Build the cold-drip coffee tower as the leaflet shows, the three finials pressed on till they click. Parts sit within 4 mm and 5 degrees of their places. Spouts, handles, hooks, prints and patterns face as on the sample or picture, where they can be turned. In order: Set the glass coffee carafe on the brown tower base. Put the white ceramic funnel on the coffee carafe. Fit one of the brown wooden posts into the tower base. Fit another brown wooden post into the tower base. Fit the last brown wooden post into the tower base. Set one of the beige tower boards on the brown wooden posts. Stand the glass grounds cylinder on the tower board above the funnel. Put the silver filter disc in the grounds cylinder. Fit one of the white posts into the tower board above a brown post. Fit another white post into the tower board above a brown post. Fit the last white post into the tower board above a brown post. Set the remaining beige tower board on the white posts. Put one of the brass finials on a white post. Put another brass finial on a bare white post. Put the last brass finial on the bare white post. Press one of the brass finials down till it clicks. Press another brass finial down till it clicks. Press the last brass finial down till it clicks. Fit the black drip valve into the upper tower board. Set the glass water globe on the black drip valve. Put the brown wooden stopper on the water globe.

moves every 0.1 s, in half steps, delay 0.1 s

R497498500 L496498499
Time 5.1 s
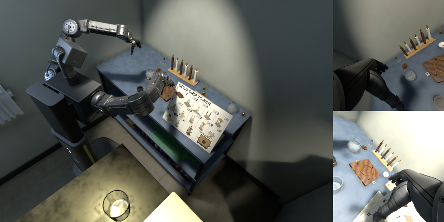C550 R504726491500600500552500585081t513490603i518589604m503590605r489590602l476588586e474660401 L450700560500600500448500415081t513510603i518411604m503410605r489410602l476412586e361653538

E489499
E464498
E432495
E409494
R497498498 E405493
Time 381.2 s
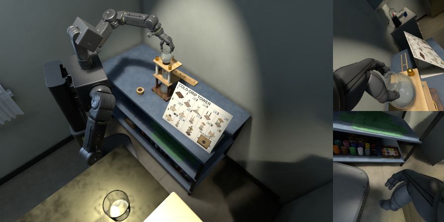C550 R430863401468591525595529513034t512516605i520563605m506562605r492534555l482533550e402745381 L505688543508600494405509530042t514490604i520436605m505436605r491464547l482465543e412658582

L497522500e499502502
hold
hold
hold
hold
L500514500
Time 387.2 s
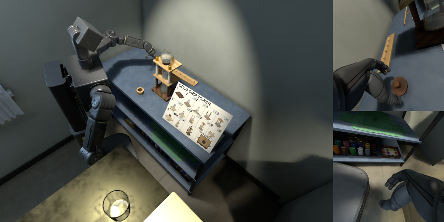C550 R430863401468591525595529513034t512516605i520563605m506562605r492534555l482533550e402745381 L489770608500600500400500510064t513499604i520423605m505423605r492466555l482467550e402698590

L503518500t500494500i500506500m500506500
L506536502t500488500i500512500m500511500
L507546500t500488500i500512500m500512500
L504542501t500489500i500511500m500511500
L501532498t500496500i500505500m500505500
L500520497t500497500i500503500m500504500
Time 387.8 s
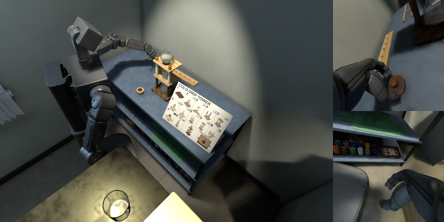C550 R430863401468591525595530513034t512516605i520563605m506562605r492534555l482533550e402745381 L490777608500600500400500510037t513486605i520437605m505436605r492466555l482467550e405703587

Lt500501500m501500500
Lt500494499i499504499m500504499
Lt500499500i500501500m500501500
Lt500493499i500503500m500504499
Lt500500501i500498500m500499500
Li500499500
Lt500502500
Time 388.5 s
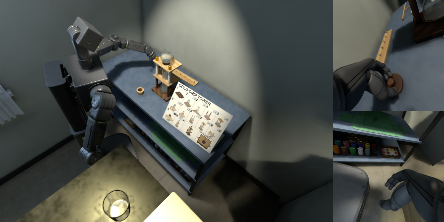C550 R430863401468591525595529513034t512516605i520563605m506562605r492534555l482533550e402745381 L490779608500600500400500510028t513481604i520440605m505440605r492466555l482467550e406704587

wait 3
Lt500495500i500504500m500504500
Lt500496500
Lt500496500i500504500
Lt500497500i500504500m500504500
Lt500497500i500504500m500504500
Lt500497500i500504500m500504500
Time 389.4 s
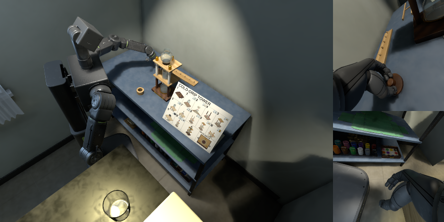C550 R430863401468591525595529513034t512516605i520563605m506562605r492534555l482533550e402745381 L490779608500600500400500510022t513478604i520444605m505443605r492466555l482467550e406704587

Lt500497500i500504500m500504500
Lt500497500i500504500m500504500
Lt500497500i500504500m500504500
Lt500501500i500505500m500499500
Lt500495499i499502499m500501499
